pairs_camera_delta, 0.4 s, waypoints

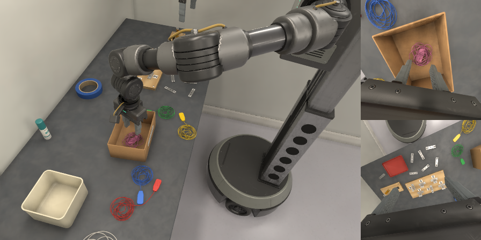R 28 -422 967, -6 65 76, -37 69 -62, 110. L -173 27 900, -7 65 76, -80 -49 35, 44. Camera 790, 6 -65 -76

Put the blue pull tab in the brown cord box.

R: position x=+1 y=+0 z=+0 rotation rx=+0.0 ry=+0.0 rz=+0.0 | L: position x=+15 y=+13 z=-76 rotation rx=+0.9 ry=-5.6 rz=-6.8
